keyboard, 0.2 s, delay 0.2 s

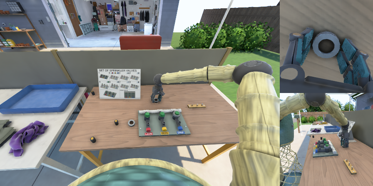R 158 644 648, 0 100 0, -97 0 -25, 62. Base. Head 0 41. Camera 666, 0 65 76, 100 0 0

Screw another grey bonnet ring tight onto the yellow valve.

> r5 q2 x15
